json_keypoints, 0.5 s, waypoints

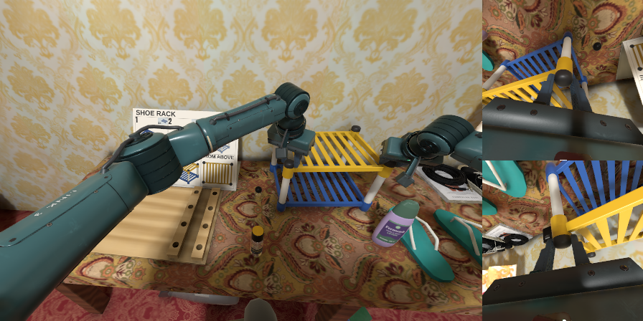R 602 -394 216, 62 -19 -76, 29 96 0, 30. L 584 -102 216, 26 -17 -95, 53 85 -1, 30. Base. Camera 116 7 563, 80 6 -60, 8 -100 0
{"right": {"points": [528.2, -371.7, 307.4, 595.1, -418.4, 215.9, 609.8, -370.2, 215.9]}, "left": {"points": [552.7, -81.2, 329.8, 597.5, -80.6, 215.6, 570.8, -123.4, 216.0]}, "base": [0.0, 0.0, 0.000]}

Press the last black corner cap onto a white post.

{"right": {"points": [528.5, -372.6, 304.5, 591.4, -429.2, 212.0, 612.5, -359.9, 212.3]}, "left": {"points": [552.8, -82.3, 329.0, 603.3, -71.4, 214.8, 564.9, -132.8, 214.9]}, "base": [0.0, -0.2, 0.000]}
